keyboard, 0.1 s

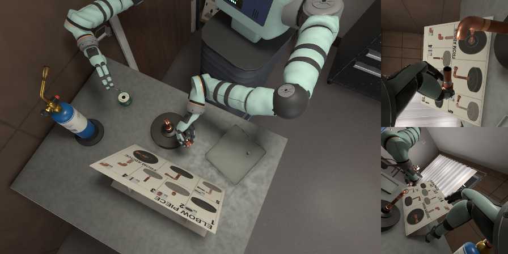R -283 709 412, 25 82 -51, 33 -57 -75, 81, tips 13 -10 103, 18 89 104, 3 90 105. L -15 811 220, 20 76 -62, 77 26 58, 10, tips 13 -24 104, 13 -55 105, 5 -38 52. Base. Camera 979, -1 95 32, 100 1 0

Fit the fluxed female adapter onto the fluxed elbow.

L> a6 k5 q1 j3 x10
